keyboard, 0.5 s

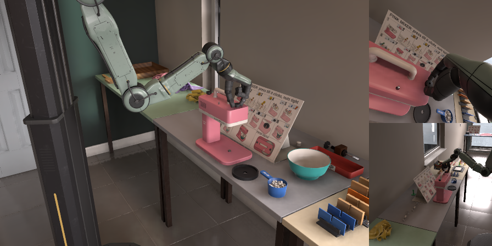R 208 478 1346, 0 100 0, 94 0 34, 8, tips 20 37 148, 21 77 149, 8 52 77, -13 50 68. Base. Camera 1549, -1 39 92, 100 3 0

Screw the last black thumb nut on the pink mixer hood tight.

> s1 e40 x8 thumb -1 1 0 index 0 -1 0 middle 0 1 0 ring 0 2 -1
